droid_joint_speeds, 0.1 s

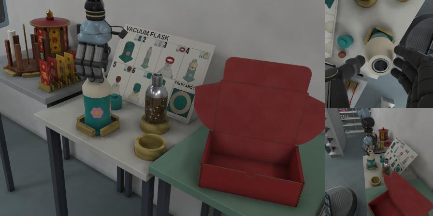R joints -17 58 -31 116 70 28 111, 610 -88 179, 0 0 -100, -100 -1 0, 65, tips 0 -44 176, 30 41 177, 0 45 178, -30 42 178. Torso joints 784. Camera -378 -562 622, 86 21 -47, 27 -96 6

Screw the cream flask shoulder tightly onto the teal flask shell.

[0.23, -0.11, 0.29, -0.01, -0.41, -0.20, -1.41, 0.59, 0.000, 0.000, 0.000, 0.000, 0.000, 0.000, 0.000, 0.000, 0.000, 0.000, 0.000, 0.000, 0.000]
